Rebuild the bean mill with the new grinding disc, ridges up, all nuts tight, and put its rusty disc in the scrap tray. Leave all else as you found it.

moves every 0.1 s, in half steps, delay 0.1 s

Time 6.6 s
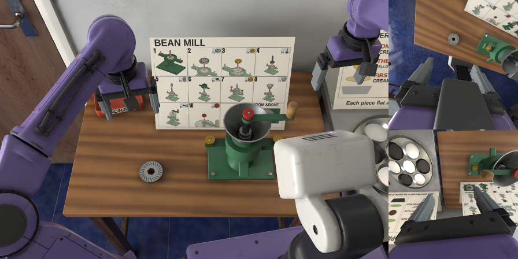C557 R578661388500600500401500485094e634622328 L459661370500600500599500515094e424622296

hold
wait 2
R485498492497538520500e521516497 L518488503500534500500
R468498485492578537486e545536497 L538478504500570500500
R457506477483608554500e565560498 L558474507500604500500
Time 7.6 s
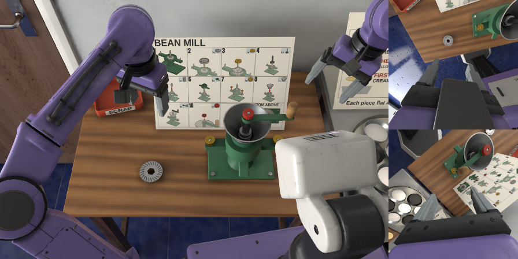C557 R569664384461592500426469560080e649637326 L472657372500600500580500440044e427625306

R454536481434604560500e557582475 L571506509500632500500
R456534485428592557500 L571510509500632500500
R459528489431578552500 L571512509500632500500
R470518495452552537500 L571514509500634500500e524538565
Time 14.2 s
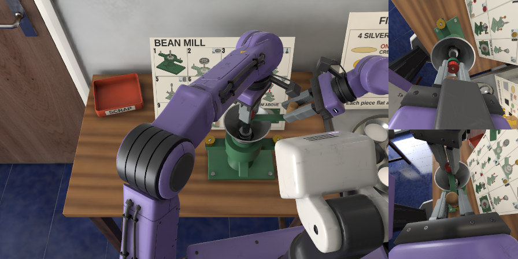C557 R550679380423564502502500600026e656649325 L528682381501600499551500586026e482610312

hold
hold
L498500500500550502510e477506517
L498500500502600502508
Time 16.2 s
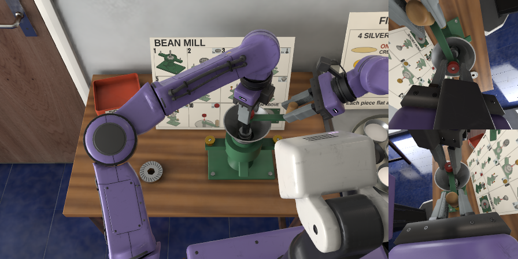C557 R550679380423564502502500600026e656649325 L528681381500600500426500433034e456641339

L500500500500652500500e502566529
L500500500500652500500
L500502500500650500500e510566526
L500502500500650500500e507550517
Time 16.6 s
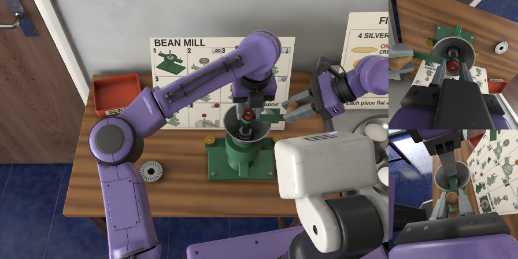C557 R550679380423564502502500600026e656649325 L528681381500600500401500516034e457652344

L500500500500652500500e506532511
L500500498500636500465e500510502
L500500498500552500500
L498500498500456500500
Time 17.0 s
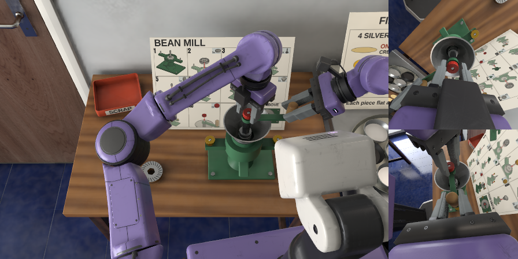C557 R550679380423564502502500600026e656649325 L528681381500600500446500584027e457655345

L498500500500384500500e491444480
L498500500500356500500
L500500500500348500500e498436473
L500500500500346500500
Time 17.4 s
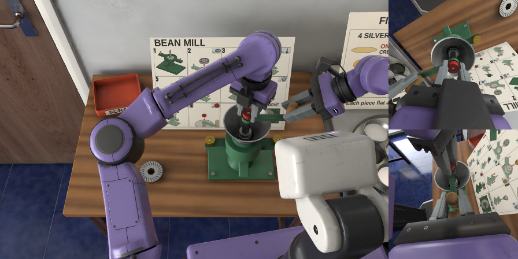C557 R550679380423564502502500600026e656648325 L528681381500600500408500539027e456645341

L500500500500348500500e507438471
L500500500500348500500
L500500500500348500500e513442468
L500500500500348500500
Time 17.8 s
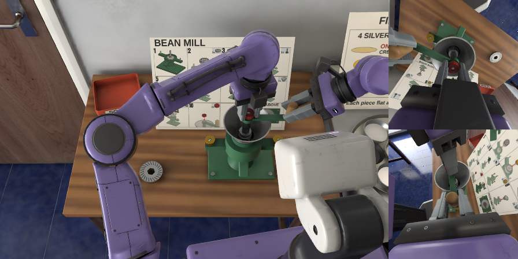C557 R550679380423564502502500600026e656648325 L527681381500600500413500452027e457634336

L500500500500348500500
L500500500500348500500e526444462
L500500500500348500500
L500500500500348502500
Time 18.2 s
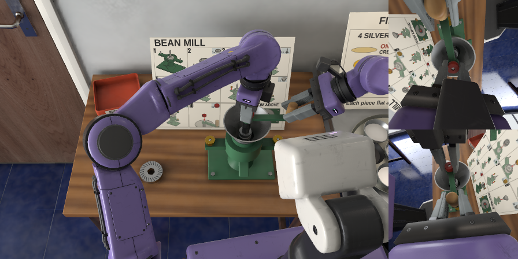C557 R550679380423564502502500600026e656648325 L527681381500600500483500401027e461624329

L500500500500348502500e541452458
L502500500500348502500
L500500500500348502500
L500500500500348500500e551464457
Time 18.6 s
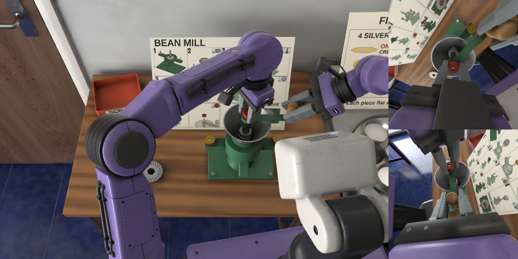C557 R550679380423564502502500600026e656649325 L528681381500600500567500426027e469616322

L500500500500348500500
L500500502500348500500
L500500502500348502500e559478461
L500500502502348502500e547484469
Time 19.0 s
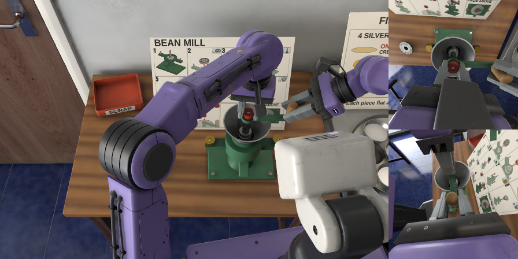C557 R550679380423564502502500600026e656649325 L528681381500600499600500506027e478611315

L500500502502348502500e527492482
L498500502502356502500e507498493
L498500502502398500500
L498500502500446500500
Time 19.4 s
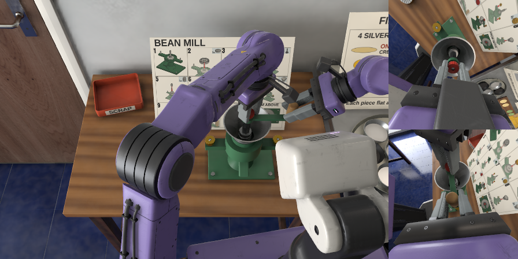C557 R550679380423564502502500600026e656649325 L528681381500600500560500580027e481611313

hold
hold
hold
L498500500502550500510e475506514
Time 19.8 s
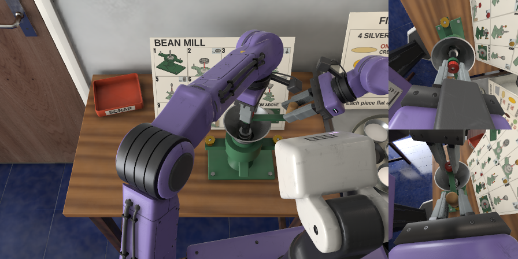C557 R550679380423564502502500600026e656649325 L528681381500600499548500588027e481610313

L498500500502600500507
L500500500500638500500
L500500500500648502500e442528544
L500500500500650500500
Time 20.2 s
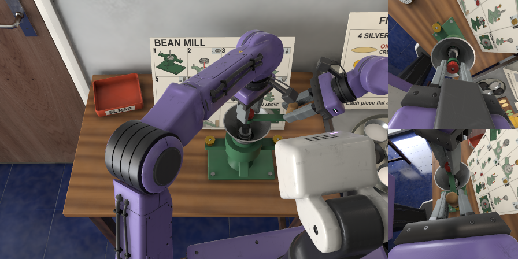C557 R550679380423564502502500600026e656649325 L527681381500600500587500549034e474613318

L500500500500652500500
L498500500500652500500e450540545
L500500500500652500500
L500500500500652500500e459550544
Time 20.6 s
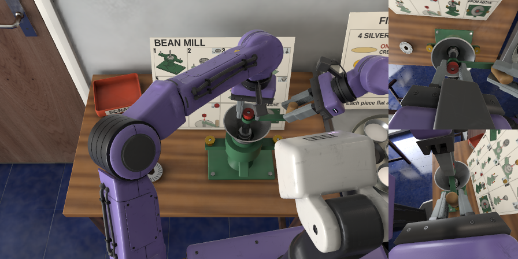C557 R550679380423564502502500600026e656649325 L528681381500600500593500463034e465620325

L500500500500652500500
L500500500500652500500e467556541
L500500500500652502500
L500500500500652502500e477560541
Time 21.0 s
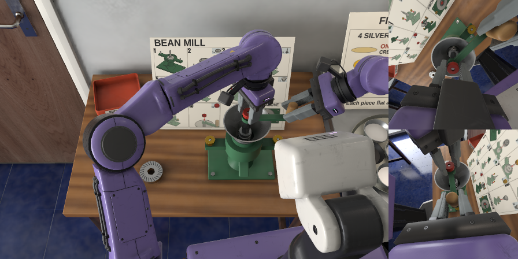C557 R550679380423564502502500600026e656649325 L528681381500600500529500404034e459629332

L500500500500652502500
L500500500500650500500
L498500500500650500500e489562533
L500500500498652500500
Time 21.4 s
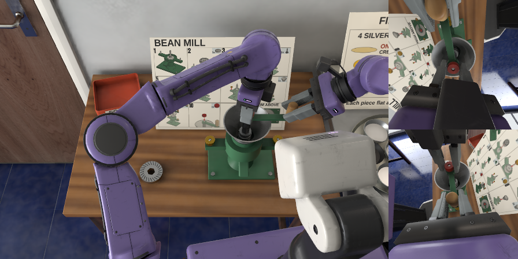C557 R550679380423564502502500600026e656649325 L528681381500600500443500418034e456638338

L500500500500652500500e497568532
L500500500500652500500
L500502500500652500500e506566527
L500502500500652500500
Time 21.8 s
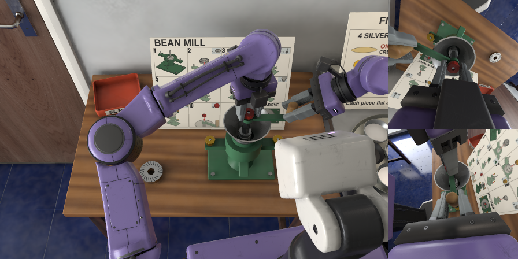C557 R550679380423564502502500600026e656648325 L528681381500600500400500493034e456649343

L500502500500652500500e506540513
L498500500500652500500e501516504
L500500498500636502466e500498498
L500498498500552502500
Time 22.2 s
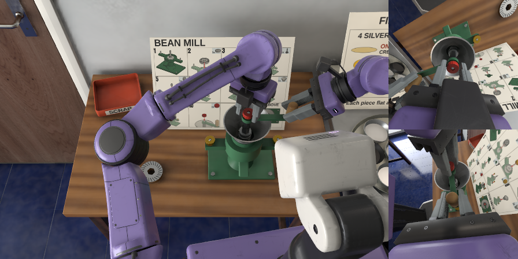C557 R550679380423564502502500600026e656649325 L527681381500600500440500580027e457654345

L500500500500456500500
L498500500500384500500
L498500500500356500500e494434473
L500500500500348500500
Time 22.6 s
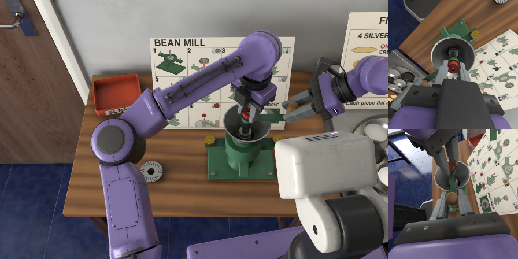C557 R550679380423564502502500600026e656649325 L528681381500600500419500558026e456646342

L500498500500348500500e503436470
L500498500500348500500
L500498500500348500500e511440467
L500498500502348500500
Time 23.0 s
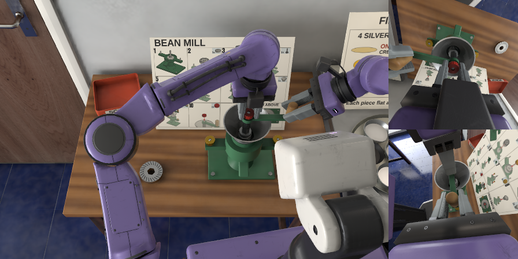C557 R550679380423564502502500600026e656648325 L527681381500600500404500472026e457635336

L500498500502348500500e520444465
L500498500502348500500
L500498500500348500500
L500498500500348500500e533448459
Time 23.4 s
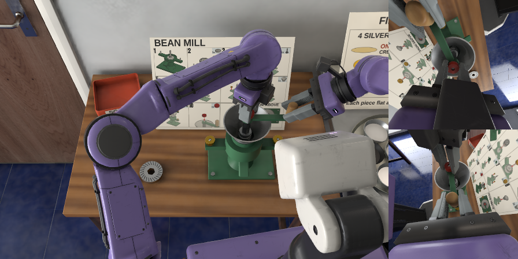C557 R550679380423564502502500600026e656649325 L527681381500600500462500408026e461625330

L500498500502348500500
L500498500502348500500e541456460
L500498500502348500500
L500498502502348500500
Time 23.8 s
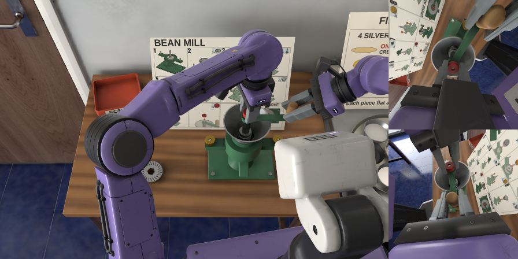C557 R550679380423564502502500600026e656649325 L527681380500600500548500413026e467617323

L500498502500348500500
L500498502500348500500e555470458
L500498502502348500500
L500498500502348502500e555480462
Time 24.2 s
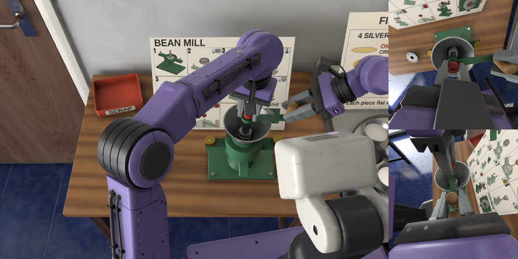C557 R550679380423564502502500600026e656648325 L528681381500600500599500483026e477612315

L498498500502348502500e538488476
L498498500502348502500e516496490
L498498502500356500500e509498495
L498498502500398500500
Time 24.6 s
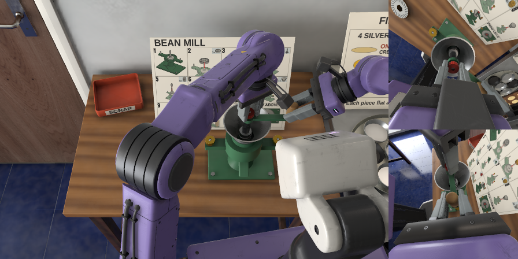C557 R550679380423564502502500600026e656649325 L528681381500600500575500567026e481610312

L498498500500444500500
hold
hold
hold
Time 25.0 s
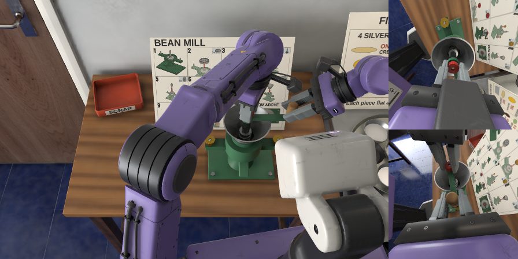C557 R550679380423564502502500600026e656648325 L528681381500600500547500588026e483610311

hold
L500500500500550502510
L500500500500600502508e457514528
L500500500500640500500
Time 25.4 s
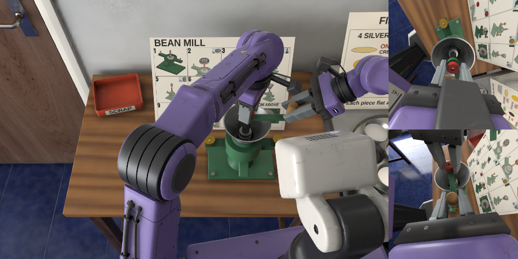C557 R550679380423564502502500600026e656648325 L528681381500600500566500575034e480611313

L498500500500650500500
L498500500500652500500e441530543
L500500500500652500500
L500500500500652500500
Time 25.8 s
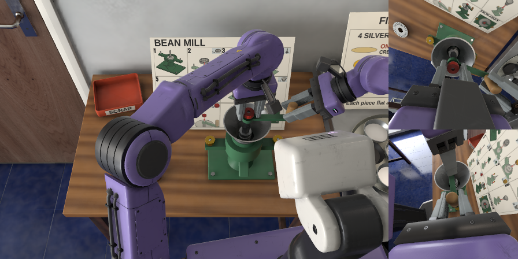C557 R550679380423564502502500600026e656649325 L528681381500600500600500495034e470615320

L500500500500652500500e452542545
L498500500500652502500
L498500500500652502500e460552546
L500500500500652502500
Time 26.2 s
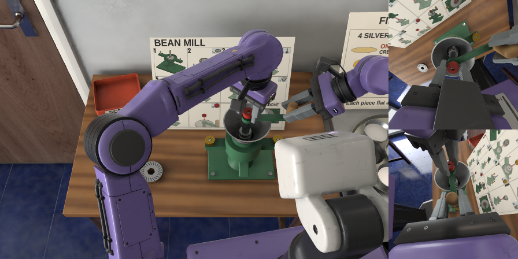C557 R550679380423564502502500600026e656649325 L527681381499600500558501419034e462623328

L500500500498652500500
L500500500498652500500e476558539
L500500500500652500500
L500500500500650500500e482562538
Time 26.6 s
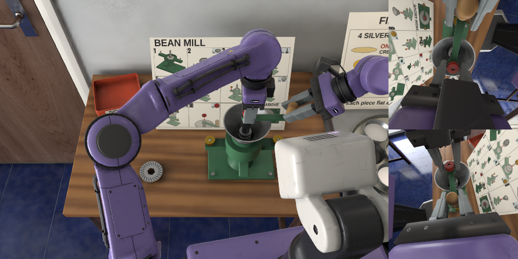C557 R550679380423564502502500600026e656649325 L528681381500600500473500404034e458632335

L500500500500650500500
L500500500500652500500e490566535
L500502500500652500500
L500502500500652500500e498566528
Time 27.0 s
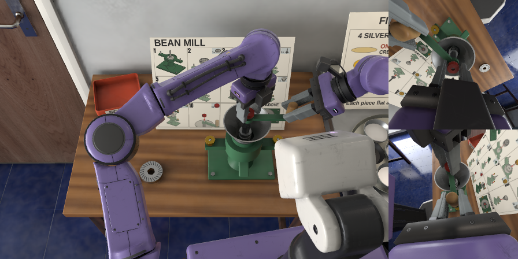C557 R550679380423564502502500600026e656649325 L528681381500600500408500461034e456643340

L500500500500652500500
L500500498500652500500e510564526
L500500500500652500500e507548517
L500500500500652500500e506532511
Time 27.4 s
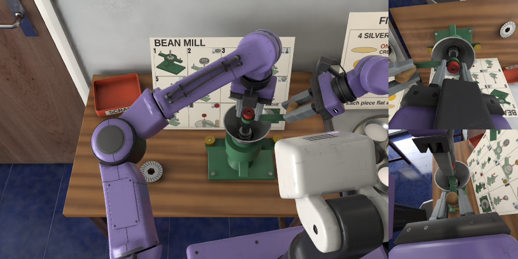C557 R550679380423564502502500600026e656648325 L528681381500600500412500548034e457653344

L500500500500634500466e502508502
L500500498500552500500
L500500498500456500500
L498500500500384500500e493446481
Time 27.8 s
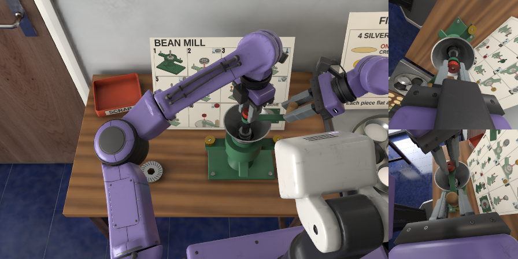C557 R550679380423564502502500600026e656649325 L528681381500600500440500580026e457652344

L498500500500356500500
L500500500500348500500
L500500500500348500500e503436470
L500500500500348500500
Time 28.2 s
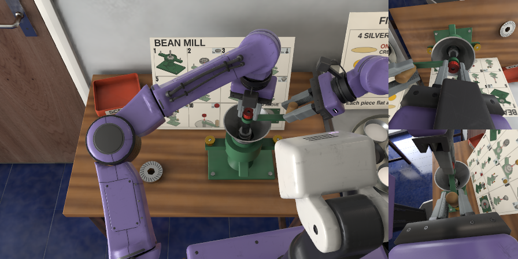C557 R550679380423564502502500600026e656649325 L528681381500600500400500506026e456641339

L500500500500348500500e509442469
L500500500500348500500
L500500498500348500500e518444464
L500500500500348500500
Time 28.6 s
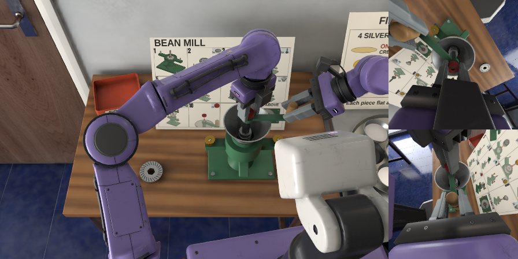C557 R550679380423564502502500600026e656648325 L527681381500600500433500425026e458630334

L500500500500348500500e526448462
L500500500500348500500
L500500500502348500500
L500500500502348500500e539454458
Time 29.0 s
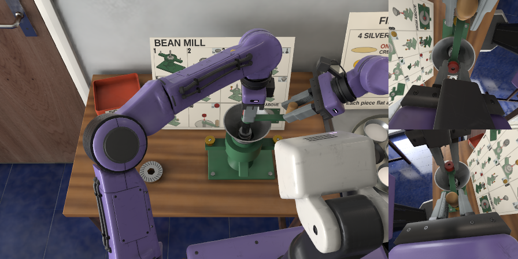C557 R550679380424564502502500600026e656648325 L527681381500600500517500401026e463621327

L500500500500348500500
L500500500500348500500
L500500500500348500500
L500500500502348500500e555468458
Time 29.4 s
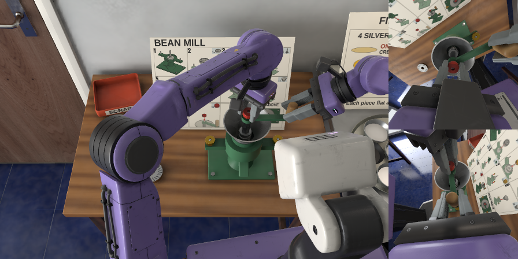C557 R550679380423564502502500600026e656649325 L527681381500600500588500452026e472614319

L500500500502348502500
L500500502500348500500
L500500502500348500500e545486471
L500500502500348500500e523494485
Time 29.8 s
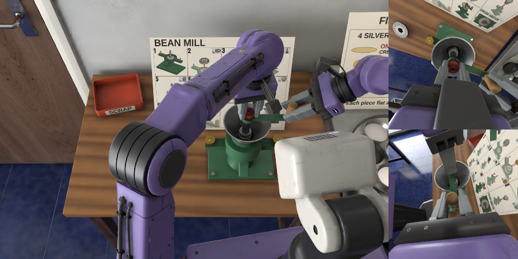C557 R550679380423564502502500600026e656648325 L528681381500600500592500539026e481610313

L500500500500356500500e505500497
L498500500500398500500
L498500500500446500500
hold
